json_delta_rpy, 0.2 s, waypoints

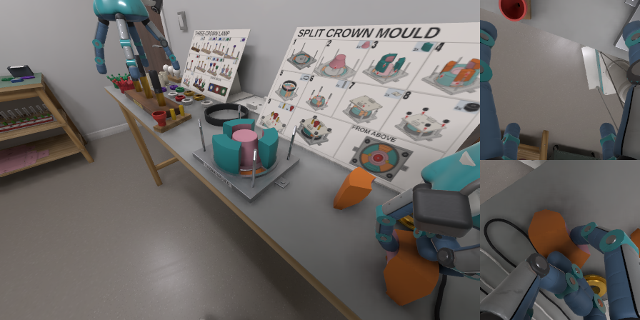R 268 -154 70, 0 0 -100, 95 -32 0, 0, tips 0 22 81, 22 0 124, 0 -5 105, -20 0 123. L 510 308 195, 0 0 -100, 50 -87 0, 126, tips 0 73 123, 73 0 123, 0 -73 123, -73 0 123. Base. Head 11 38. Camera 161 17 251, 77 16 -62, 20 -98 0

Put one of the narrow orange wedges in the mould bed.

{"right": {"position": {"x": 10.4, "y": 13.2, "z": 29.8}, "rotation": {"roll": 0.0, "pitch": 0.0, "yaw": -3.0}, "thumb": {"thumb_x": 0.0, "thumb_y": 0.9, "thumb_z": 1.5}, "index": {"index_x": -7.3, "index_y": 0.0, "index_z": -2.6}, "middle": {"middle_x": 0.0, "middle_y": -5.2, "middle_z": -3.5}, "ring": {"ring_x": 7.8, "ring_y": 0.0, "ring_z": -2.9}}, "left": {"position": {"x": 0.1, "y": 0.2, "z": 0.0}, "thumb": {"thumb_x": 0.0, "thumb_y": -0.4, "thumb_z": 0.2}, "index": {"index_x": -0.1, "index_y": 0.0, "index_z": 0.1}, "middle": {"middle_x": 0.0, "middle_y": 0.1, "middle_z": 0.1}, "ring": {"ring_x": -0.1, "ring_y": 0.0, "ring_z": -0.1}}}
